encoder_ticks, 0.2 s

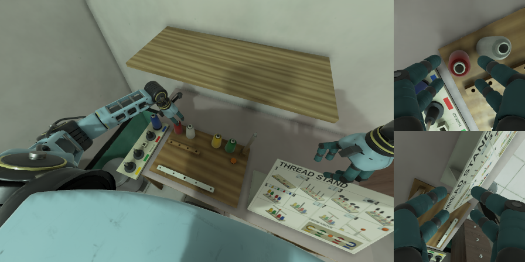R joints 79 82 -74 130 -88 95 23, 361 -300 334, -1 0 -100, -91 -41 1, 29, tips 19 -23 131, 19 23 131, -19 23 131, -19 -23 131. L joints 30 49 -42 96 -125 73 -89, 512 263 141, 24 -14 -96, -50 -87 0, 46, tips 18 31 131, 19 -31 131, -19 -31 131, -19 31 131. Torso joints 845. Base. Head 18 58. Camera 119 21 731, 50 16 -85, 31 -95 0
2948,2985,1204,3529,1049,3130,2315,29,19,-23,131,19,23,131,-19,23,131,-19,-23,131,2385,2605,1569,3136,622,2877,1037,46,18,31,131,19,-31,131,-19,-31,131,-19,31,131,845,0,0,2048,2252,2707

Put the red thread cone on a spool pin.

2948,2985,1204,3529,1049,3130,2315,30,19,-23,131,19,23,131,-19,23,131,-19,-22,131,2374,2589,1556,3103,608,2846,1027,46,18,31,131,19,-31,132,-19,-31,131,-19,31,131,845,0,0,2048,2250,2707
